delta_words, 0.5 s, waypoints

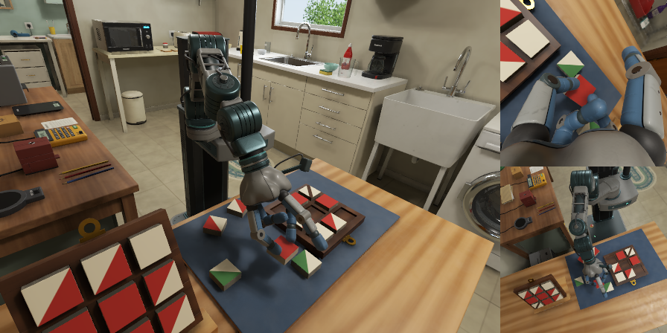R 93 408 399, 39 83 -40, -70 -2 -71, 27, tips 0 -23 158, 94 0 157, 0 23 159, 23 0 99. Base. Camera 494, 3 51 86, 100 -6 0

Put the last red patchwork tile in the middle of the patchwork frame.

R right 89 up 6 away 136 cw 3 tipleft 4 close 14t500510496i500500500m500486494r500500500
